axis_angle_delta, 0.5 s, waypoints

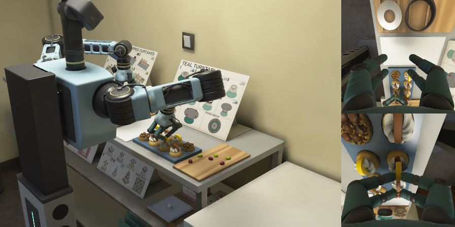R 400 -9 59, 0 27 -96, -100 -2 0, 6, tips 19 -11 109, 19 12 109, -19 10 108, -19 -10 108. L 412 254 165, 0 0 -100, 100 -1 0, 43, tips 19 30 131, 19 -30 131, -19 -30 131, -19 29 131. Base. Camera -552 -1180 774, 60 70 -37, 76 -65 -1

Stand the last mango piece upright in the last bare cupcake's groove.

right position: 0.1 0.1 -1.1; rotation: 0.38 0.70 -0.61 0.1; gripper: 0.3; thumb: 0.0 0.1 -0.1; index: 0.0 -0.2 -0.1; middle: 0.0 0.0 0.0; ring: 0.0 0.0 0.0
left position: 0.0 0.0 0.0; rotation: 1.00 0.02 0.08 0.1; gripper: 4.3; thumb: 0.0 0.0 0.0; middle: 0.0 0.0 0.0; ring: 0.0 0.0 0.0
base: 0.0 0.0 0.0
